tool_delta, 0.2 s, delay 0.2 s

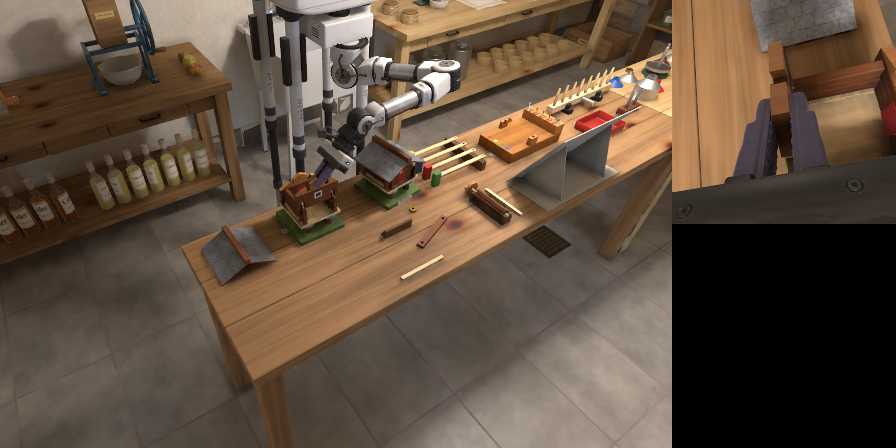R -59 845 1068, -59 71 -39, -54 0 84, 11. Base. Camera 1873, 0 69 72, 100 0 0

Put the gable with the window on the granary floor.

R485501515500500500489 B500500500
